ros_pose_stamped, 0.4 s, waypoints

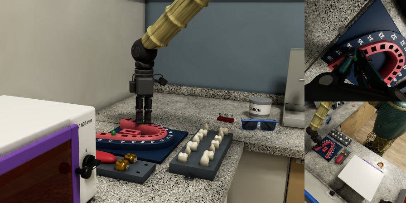R 903 -213 59, -1 0 -100, -79 62 0, 8. Base. Camera 117 578 380, 67 -71 -23, -72 -69 2
pose: {position: {x: 0.9035, y: -0.2125, z: 0.0594}, orientation: {x: 0.438, y: -0.899, z: 0.000, w: 0.003}}
gripper: {position: 0.0077}
base: {forward: 0.0000, left: 0.0000, turn_left: 0.000}

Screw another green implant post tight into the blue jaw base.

pose: {position: {x: 0.9024, y: -0.2129, z: 0.0563}, orientation: {x: 0.434, y: -0.901, z: 0.002, w: 0.009}}
gripper: {position: 0.0239}
